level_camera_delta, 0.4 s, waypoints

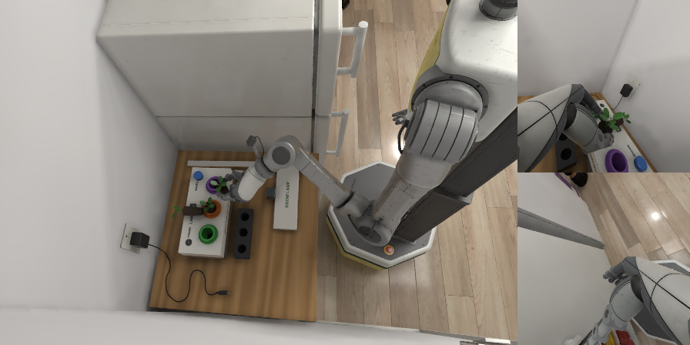R 404 1243 733, -95 29 -13, 17 81 56, 104, tips 9 -10 133, 25 112 135, 7 113 135, -11 113 131. L -233 957 362, -76 60 25, 30 -3 95, 14, tips 15 -30 134, 16 -72 136, 7 -48 70, -11 -46 62. Base. Camera 2046, -12 92 39, 99 13 0

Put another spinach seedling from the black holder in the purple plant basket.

R499500500t500500500i500500500m500500500r500500500 L453514549499509500486t500494499i501506499m500500500r500500500 B500500500
